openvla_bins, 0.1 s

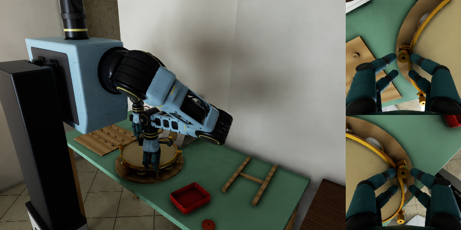R -87 212 983, 0 92 38, -15 38 -91, 25, tips 18 -21 131, 19 20 131, -19 18 130, -19 -19 131. L -177 106 1234, 0 93 38, 44 34 -83, 23, tips 18 20 131, 19 -20 131, -19 -18 130, -19 18 130. Base. Camera 651, 0 -92 -38

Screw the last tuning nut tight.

129 129 125 129 90 112 58 128 128 128 128 128 128 128 128 128 128 128 128 130 128 126 128 88 112 55 128 128 128 128 128 128 128 128 128 128 128 128 128 128 128
